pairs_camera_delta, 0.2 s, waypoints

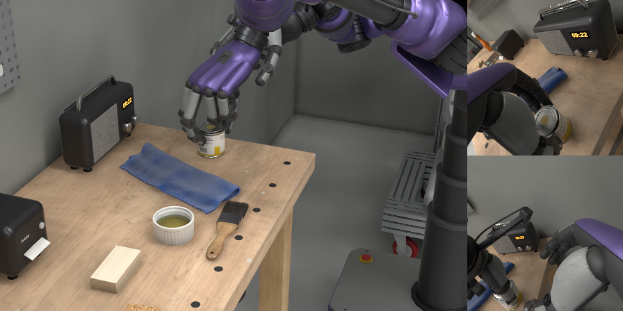R 15 -223 2065, -34 86 -37, -91 -20 36, 105, tips 26 17 218, 41 147 220, 11 148 219, -17 71 116, -37 68 104. L -59 -66 1964, -3 89 46, 76 -28 58, 65, tips 26 -34 217, 42 -126 219, 10 -125 219, -18 -74 98, -39 -73 90. Camera 940, 0 -88 -48

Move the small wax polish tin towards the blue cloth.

R: position x=+0 y=+0 z=+0 index index_x=+0 index_y=-1 index_z=+0 middle middle_x=+0 middle_y=+0 middle_z=+0 ring ring_x=+0 ring_y=+0 ring_z=-1 little little_x=+1 little_y=+0 little_z=+0 | L: position x=+1 y=+3 z=+1 rotation rx=-0.1 ry=+0.1 rz=-0.1 grip=+6 thumb thumb_x=+0 thumb_y=+3 thumb_z=+0 index index_x=+0 index_y=-3 index_z=+0 middle middle_x=+0 middle_y=-3 middle_z=+0 ring ring_x=+0 ring_y=+0 ring_z=+0 little little_x=+1 little_y=+0 little_z=+0
